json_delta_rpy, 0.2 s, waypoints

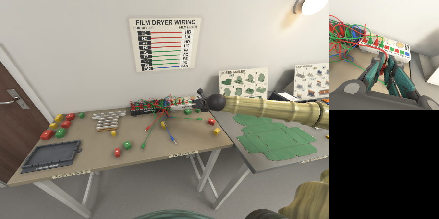R 708 -410 141, 81 -5 -59, -7 -100 -1, 12. Base. Head -17 38. Camera 133 -26 609, 75 -23 -61, -29 -96 0

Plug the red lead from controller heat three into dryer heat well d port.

{"arm": {"position": {"x": 27.1, "y": -36.1, "z": -1.5}, "rotation": {"roll": -0.9, "pitch": -11.9, "yaw": 5.1}, "grip": 0.00}}
